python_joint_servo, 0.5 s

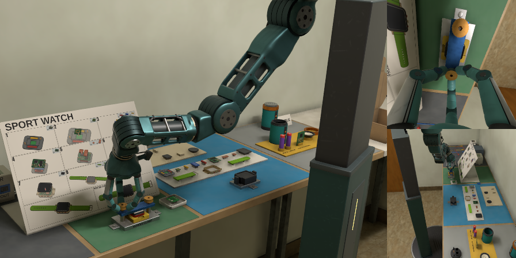R joints -66 35 60 -40 -102 -82, 335 405 61, 1 1 -100, -79 61 0, 20, tips 0 -18 152, 16 9 152, -16 9 151. Torso joints 779. Base. Camera -474 1323 694, 51 -80 -32, -83 -56 5
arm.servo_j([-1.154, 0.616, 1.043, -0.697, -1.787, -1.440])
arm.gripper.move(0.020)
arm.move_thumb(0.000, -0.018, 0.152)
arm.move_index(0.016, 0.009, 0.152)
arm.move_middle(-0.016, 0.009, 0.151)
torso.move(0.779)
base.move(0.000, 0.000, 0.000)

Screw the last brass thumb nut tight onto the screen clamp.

arm.servo_j([-1.124, 0.759, 0.770, -0.580, -1.941, -1.015])
arm.gripper.move(0.006)
arm.move_thumb(0.000, -0.009, 0.148)
arm.move_index(0.003, 0.001, 0.146)
arm.move_middle(-0.004, 0.001, 0.146)
